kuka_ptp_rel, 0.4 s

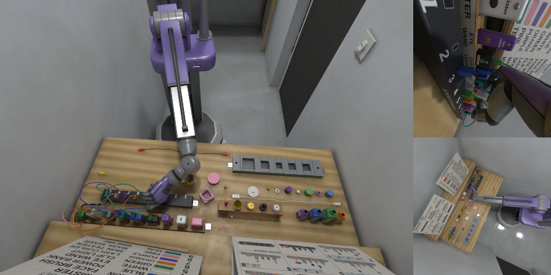R joints -4 72 203 -76 -63 32, 770 -142 76, -19 -86 -48, 97 -25 6, 12, tips 17 26 104, 17 69 105, 7 36 87, -8 31 79, -18 32 70. Torso joints 692. Base. Camera 1048 94 891, -55 4 -83, 9 100 -2

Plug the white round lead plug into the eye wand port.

PTP_REL {A1 -1.03, A2 2.39, A3 -9.7, A4 3.28, A5 -0.70, A6 -1.59}
GRIP(12.0)
